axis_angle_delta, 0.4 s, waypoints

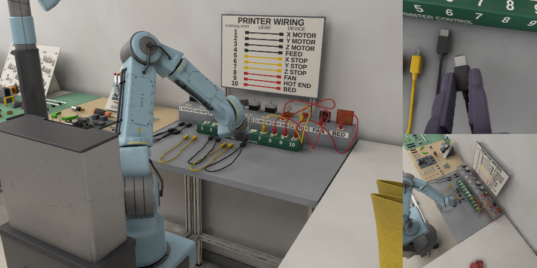R 589 -68 915, 73 -2 -68, 22 -94 26, 15. Base. Camera -644 -628 1419, 80 49 -34, 52 -86 -1

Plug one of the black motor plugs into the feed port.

position: 0.1 2.1 4.8; rotation: -0.71 0.04 0.70 46.5; gripper: 0.0
base: 0.0 0.0 0.0
